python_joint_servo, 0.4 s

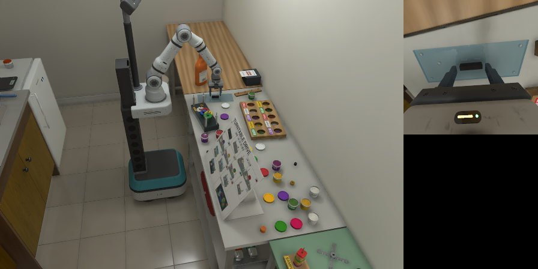R joints 2 29 118 0 33 95, 522 -14 39, 1 0 -100, 99 -11 1, 68. Torso joints 606. Base. Camera 24 -1991 1462, 14 73 -67, 98 -18 1
arm.servo_j([0.031, 0.506, 2.060, 0.001, 0.569, 1.649])
arm.gripper.move(0.068)
torso.move(0.606)
base.move(0.000, 0.000, 0.000)

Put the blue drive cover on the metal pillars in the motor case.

arm.servo_j([0.033, 0.540, 2.064, 0.001, 0.528, 1.647])
